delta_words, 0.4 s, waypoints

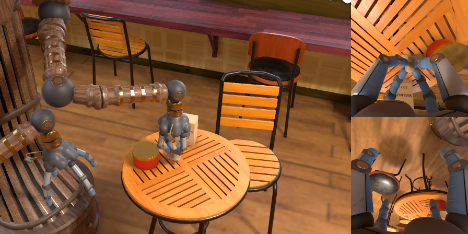R -370 1102 1068, 21 98 -3, 60 -10 79, 195, tips 0 -110 179, 109 0 179, 0 109 179, -109 0 179. L 6 1111 1268, -1 100 0, -81 -1 -59, 21, tips 0 21 174, 19 0 174, 0 -20 174, -21 0 174. Camera 1841, 1 60 80, 100 -1 0

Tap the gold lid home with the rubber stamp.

R down 1i500500500 L down 28 tipaway 0 close 15t500479487i468500478m499532477r532499478
